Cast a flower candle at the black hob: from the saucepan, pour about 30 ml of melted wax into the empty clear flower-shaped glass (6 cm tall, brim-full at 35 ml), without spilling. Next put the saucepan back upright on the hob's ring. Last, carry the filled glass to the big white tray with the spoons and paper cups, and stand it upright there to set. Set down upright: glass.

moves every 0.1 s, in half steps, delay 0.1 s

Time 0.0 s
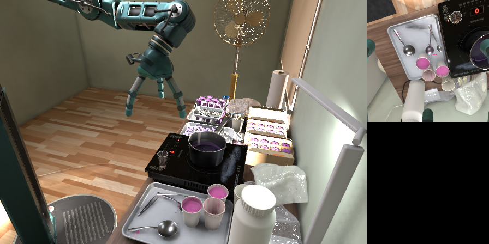C529 R485575408500600500589500546148t500416653i573542653m427542653e440511443

hold
Rt500498499i502501499m498501499
Rt500491495i508505495m492505495
Rt500483489i515509490m485509490
Rt500480486i518511487m482511487
Rt500484488i514508489m486508489
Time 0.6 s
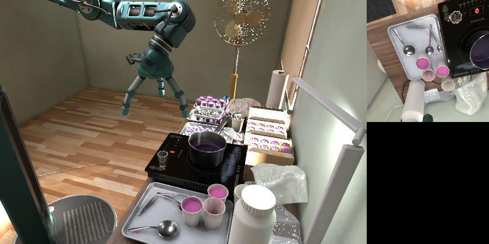C529 R485575408500600500589500546148t500403645i583548646m417548646e440511443

hold
Rt500498497i504502497m496502497
hold
Rt500504503i499500500m501500500
R503496503500496500500t500509508i493496504m507496504
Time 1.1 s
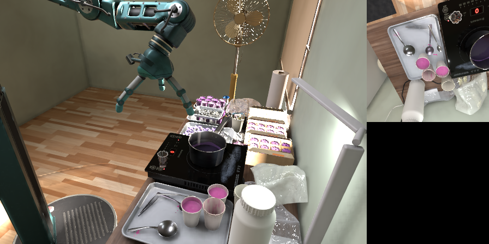C529 R485575408500600500589500546148t500392635i595555637m405555637e440511443

R506492506502492499500t500512510i489494508m511494508
R513484513504484501500t500504503i496498503m504498503
R519474519505476503500t500504502i492495505m508495505
R522464522503470503500t500501501i496498503m504498503
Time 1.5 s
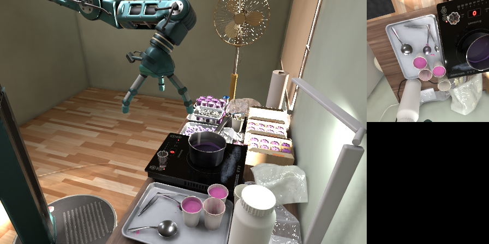C529 R486573409500600501585499552148t500402644i586550643m414550643e441510444

R524460524503466503500t500503502i496498503m504498503
R524460524503464503500t500503502
R523460524501462502500t500508504i488493506m512493506
R520464523500462500500t500501501i499500500m501500500
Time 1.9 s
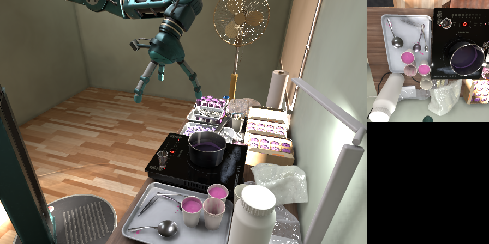C529 R491565414497600504570500572148t500404645i582547646m418547646e444506448

R518466524501464497500t500503501i494497503m506497503
R517466522501464496500t500498499i505503497m495503497
R516466522498464494500
R516466522498464494500
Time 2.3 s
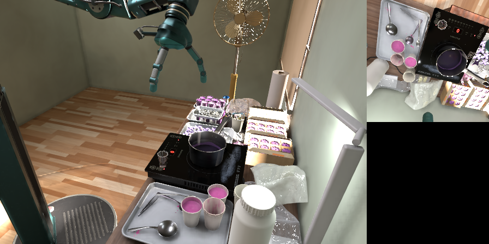C529 R496557419497600503547499588148t500408647i577544649m423544649e444512452

R517466522498464494500t500499500i502501499m498501499
R517468522501464496500
R517470522501464497500
R517470520500462500500
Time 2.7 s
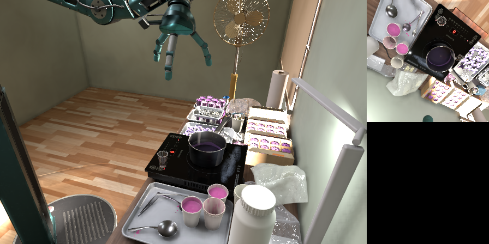C529 R499550424500600502521498598148t500406647i581547646m419547646e443516456

R519472519500462500500
R519472519499464498500
R516474518499464498500
R514476518500464500500
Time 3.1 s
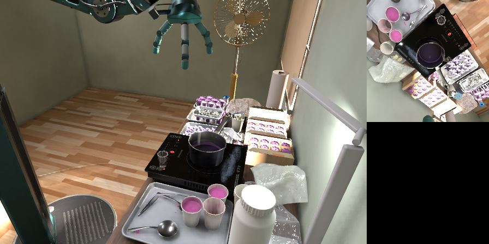C529 R503543428500600502492498600148t500406647i581547646m419547646e444515458

R514478518500464500500
R516478516502464499500
R516480516502462499500
R514480517500462500500
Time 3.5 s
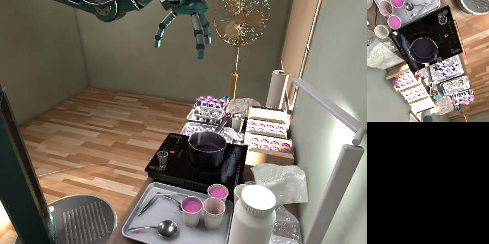C529 R507538432500600502465498594148t500406647i581547646m419547646e445514459

R514482517499464498500
R513482515501464497500
R513484515502464499500
R513484513500464500500
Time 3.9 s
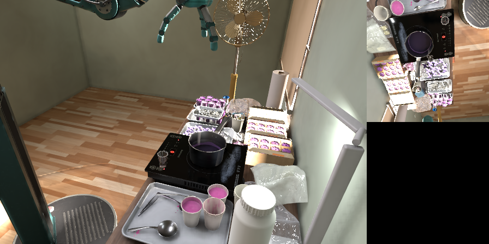C529 R510534435499600502440498580148t500406647i581547646m419547646e445513460

R513488513500464500500
R512488511499464498500
R509488510499468498500
R507488508499476498500
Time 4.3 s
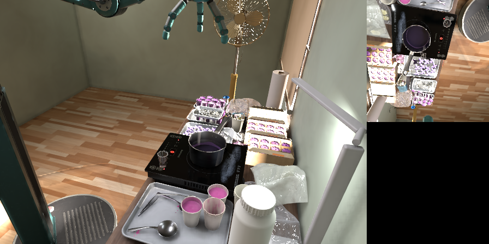C529 R513531438499600501420498561148t500406647i581547646m419547646e446511460

R506490506497482499500
R503494503497490499500
hold
R500500500
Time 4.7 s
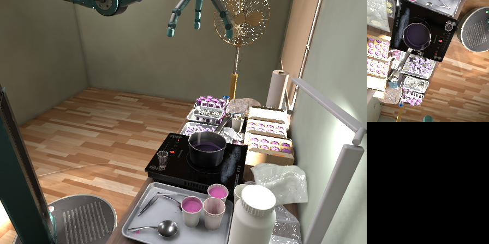C529 R514529439500600499413500549148t500406647i581547646m419547646e446510460

hold
hold
R500502500
R500508500e499510498
R498516501e500518500
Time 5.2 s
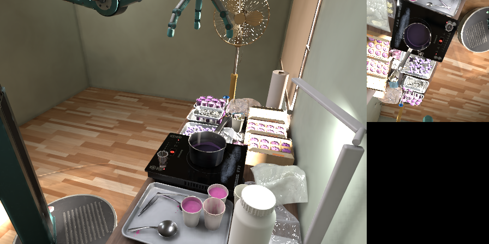C529 R514530439500600500413500549148t500406647i581547646m419547646e446510459

R500522500e500524500
R501530502e500530500
R501538502e500538500
R500544500e499544498
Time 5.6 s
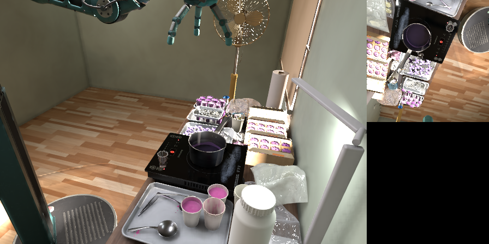C529 R514536439500600500413500549148t500406647i581547646m419547646e446515459

R500550500e497550499
R500556500e497554499
R500552500e497552499
R500548500e497548499
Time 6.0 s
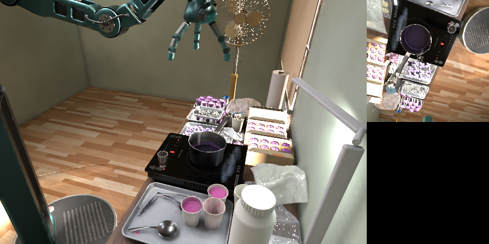C529 R514547439500600500413500549148t500406647i581547646m419547646e446526460

R500544500e499544498
R500542500e500544500
R500542500e500544500
R498544501e500544500
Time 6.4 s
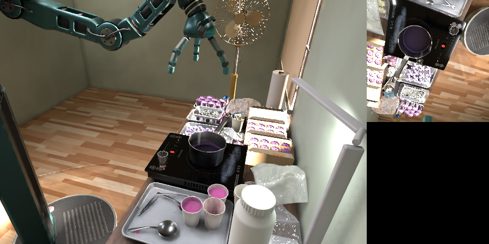C529 R514557439500600500413500549148t500406647i581547646m419547646e446536460

R498542501e500542500
R500538500e500540500
R500540500e500542500
R500544500e500544500
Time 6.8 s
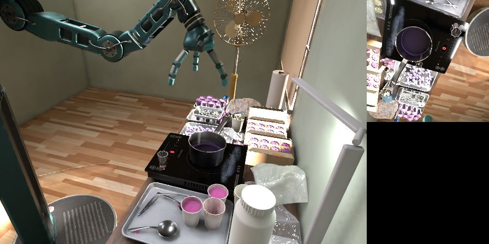C529 R514566439500600500413500549148t500406647i581547646m419547646e446545460

R500546500e500546500
R501546502e500546500
R501546502e500546500
R500544500e499546498
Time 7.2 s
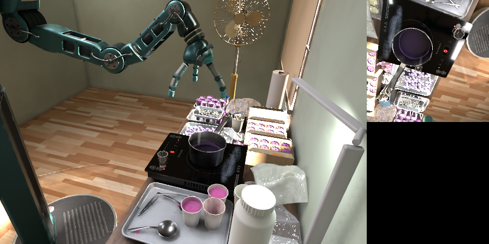C529 R514576439500600500413500549148t500406647i581547646m419547646e446555460

R500542500e499544498
R500542500e499544498
R500544500e499546498
R500546500e499548498
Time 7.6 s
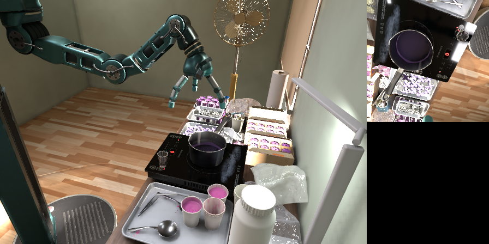C529 R514586439500600500413500549148t500406647i581547646m419547646e446565460

R500546500e499546498
R500544500e500546500
R500544500e500544500
R498544501e500546500
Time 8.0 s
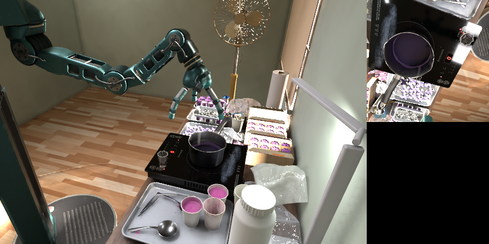C529 R514596439500600500413500549148t500406647i581547646m419547646e446575460

R498544501e500546500
R500542500e500544500
R500536500e502538499
R500528500e502530499
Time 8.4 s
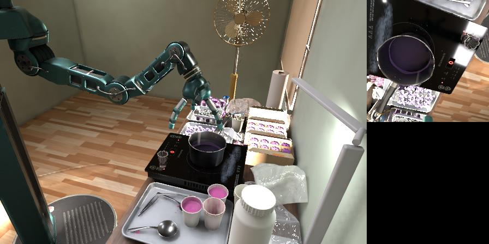C529 R514605439500600500413500549148t500406647i581547646m419547646e446585460

R500518500e500522500
R500512500
hold
hold
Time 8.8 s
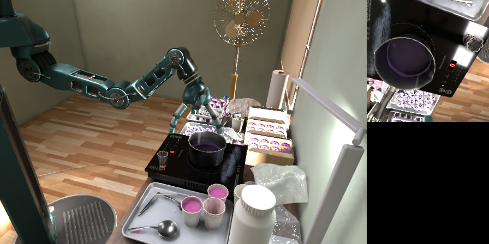C529 R514609439500600500413500549148t500406647i581547646m419547646e446590459

hold
hold
R506502506
R512504511
R523510518
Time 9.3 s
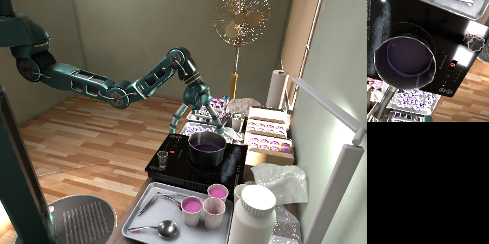C529 R515609440500600500413500549148t500406647i581547646m419547646e446589460

R531518524
R537530530
R540544533
R535556529
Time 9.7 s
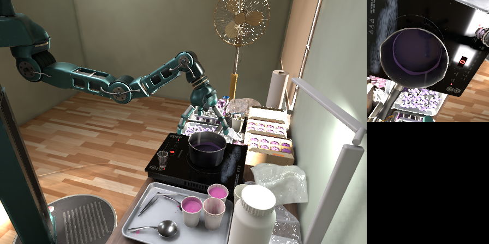C529 R522614446499600500413500549148t500406647i581547646m419547646e448586463

R528562521
R518562511501502497500
R511558507
R506550504
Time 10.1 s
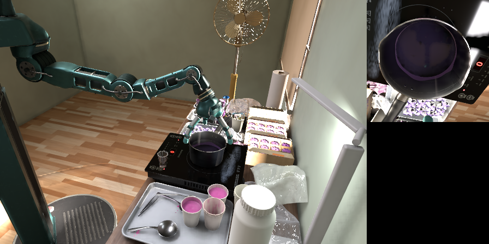C529 R527628449500600500413500549148t500406647i581547646m419547646e448585466

R503544503
R501534502
R500528500
R500520500
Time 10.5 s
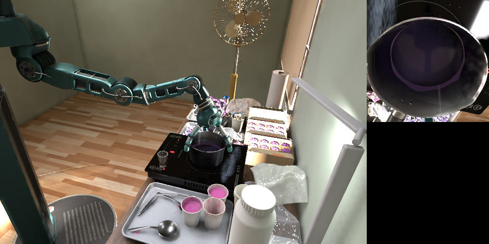C529 R528636450500600500413500549148t500406647i581547646m419547646e448589467

R500512500
hold
R500500500
hold
hold
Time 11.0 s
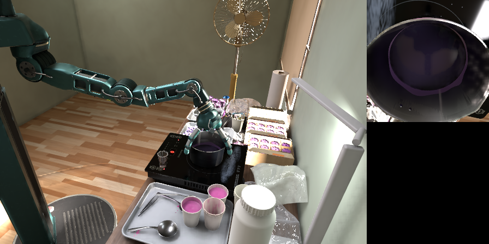C529 R528639450500600500413500550148t500406647i581547646m419547646e447590467

Rt500504502i499499501m501500501
Rt500506504i497498503m503498503
hold
Rt500503502i496498503m504498503
Rt500503501i495497503m505497503
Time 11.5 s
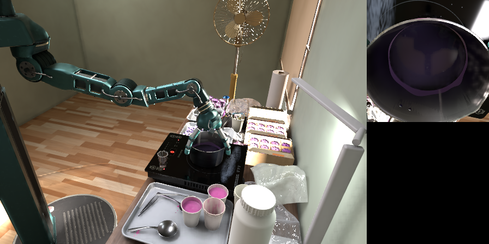C529 R528639450500600500413500550148t500411650i579546649m421546649e447590467

Rt500503501i495497503m505497503
Rt500502501i496497502m505497502
Rt500497498i496498501m504498501
Ri501500500m503498501
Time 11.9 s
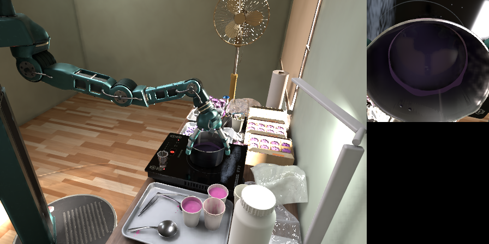C529 R528639450500600500413500550148t500414651i574543652m427542652e447590467

Rm505497501
Rt500499500
Rt500505502i499499500m501499500
Rt500517506i485492505m513493504
Rt500527507i471483507m528484505
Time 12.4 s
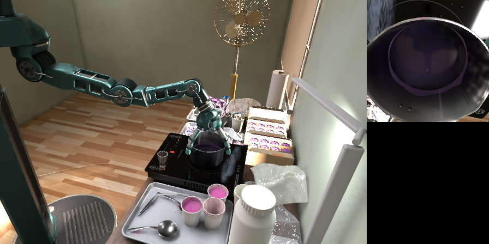C529 R528639450500600500413500549148t500412650i575543651m431540652e447590467

Rt500532506i462478506m539478503
Rt500530505
hold
Ri467481505m534480502
hold
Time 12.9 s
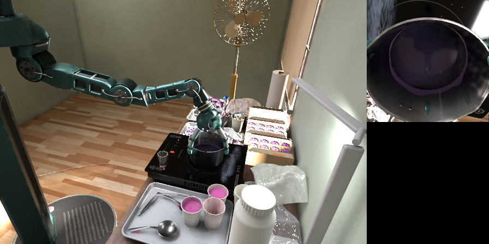C529 R528638450500600500413500549139t500420653i568539653m436537653e447590467

hold
R500496500
R501488502
R501476502
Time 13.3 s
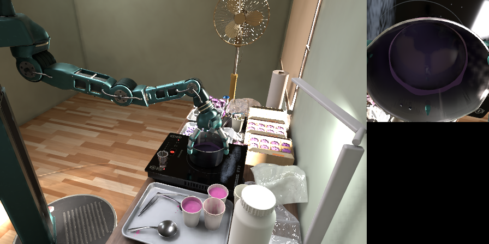C529 R527638450500600500413500549139t500419652i568539653m436537653e447590467

R500464500
R494458496498502492500
R490456489494504489500
R484462484491508486500
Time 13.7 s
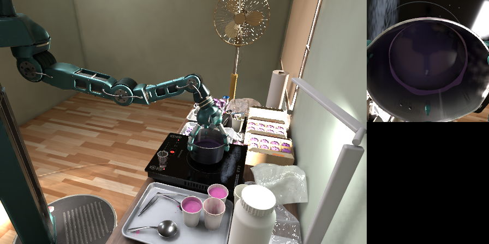C529 R527633450502600499413502550139t500419652i568539653m436537653e447591467

R482466483490510482500
R477474480488510483500
R474474479486510482500m534479503
R472478478486510482500m534479503
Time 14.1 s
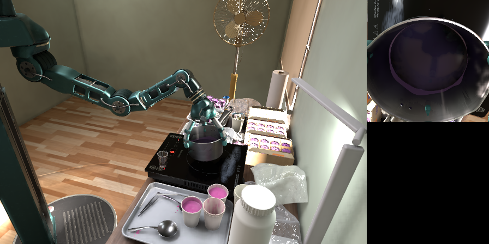C529 R524627446513599491418516555139t500420652i568539653m436537653e443602467

R469480476486508482500m534479502
R467482475485508480500m534479502
R464484474485510480500m534479502
R462486474484510482500m534478502
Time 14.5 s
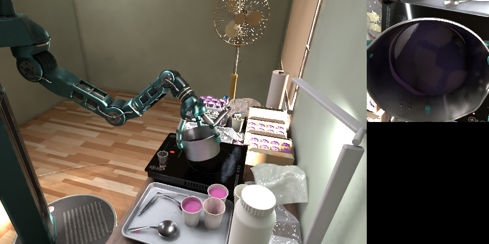C529 R518623440527594479425534558139t500420653i568539653m436537653e437614468

R462488474484508482500i467482505m534478502
R460492475484508482500i467482505m534478502
R460492475484508484500i467482505m534478502
R462494479485506486500i467482505m534478502
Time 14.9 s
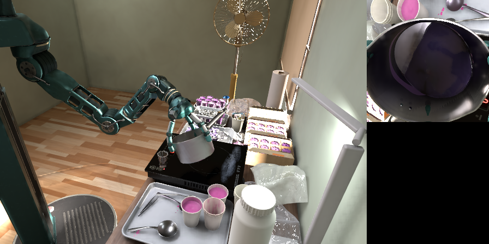C529 R510622434537586466435550557139t500420653i568539653m436537653e429625469

R462498481487506485500i467482505m534478502
R465502482487504487500t499528504i467482505m534478502
R467504483488504489500t499528504i467482505m534478502
R471506488491502490500t499528504i466482505m534478502
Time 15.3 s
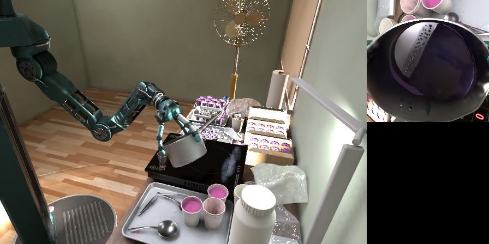C529 R503622429544578456443562554138t500420652i568539653m436537653e420633470

R474508492493500492500t499527505i466482505m534478502
R479508494494500494500t499527505i466482505m534478502
R484510497494500496500t499527505i466482505m534478502
R490508501497500497500t499528505i466482505m534478502
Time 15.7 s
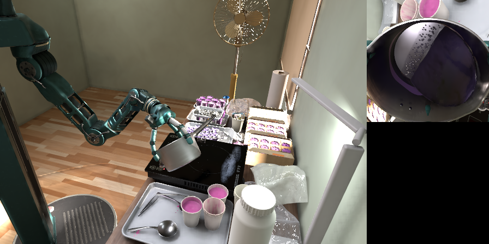C529 R498624426548573452447568551138t500420652i568539653m436537653e413639470

R494504502t499528505i466482505m534478502
Rt499528505i466482505m534478502
Rt499528505i466482505m534477502
Rt499528505i466482505m534477502
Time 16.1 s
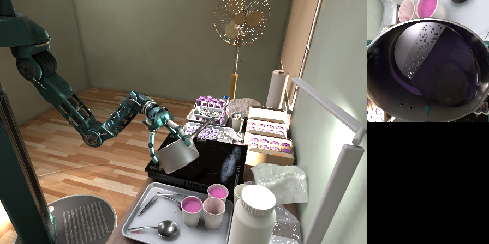C529 R496626426549572451448569550138t500420652i568539653m436537653e410641470

Rt499528505i466482505m534477502
Rt499528505i466482505m534477502
Rt499528505i466482505m534477502
Rt499527505i466482505m534477502
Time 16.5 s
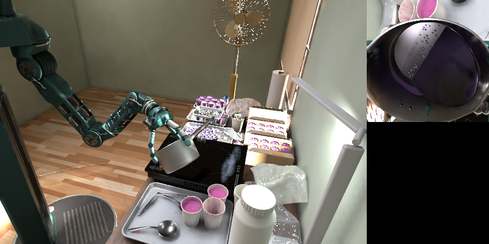C529 R496626426549572451448569550138t500420652i568539653m436537653e410641470

R496494501t499527505i466483505m534477502
Rt499528505i466483505m534477502
Rt499528505i466483505m534477502
Rt499527505i466483505m534477502
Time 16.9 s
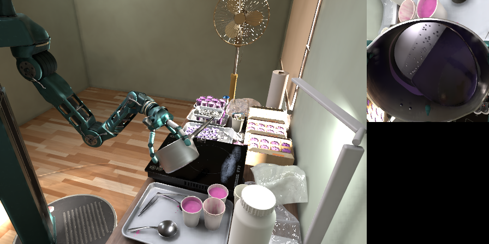C529 R496626426549572451448569550138t500420652i568539653m436537653e410641470

Rt499527505i466483505m534477502
R499494503499500496500t499527505i466483505m534477502
Rt499527505i466483505m534477502
R496494501496500495500t499527505i466483505m534477502
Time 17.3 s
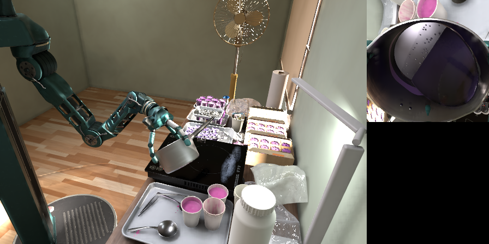C529 R496626426549572451448570550138t500420652i568539653m436537653e410641471

R496494501494500496500t499527505i466483505m534477502
R496494501494500494500t499527505i466483505m534477502
R494494502494500494500t499527505i466483505m534477502
R495496504496500495500t499527505i466483505m534476502
